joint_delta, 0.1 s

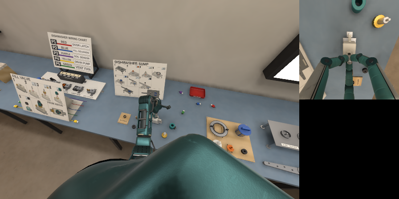R joints 51 19 87 -25 -74 -140, 331 -385 918, 0 0 -100, 1 100 0, 6, tips 0 -11 152, 11 6 152, -10 6 152. Torso joints 793. Base. Head -49 54. Camera 78 -55 1678, 38 -44 -81, -75 -66 0

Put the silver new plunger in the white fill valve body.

R501500494499506502494t500511494i486492491m515492491 B500500500
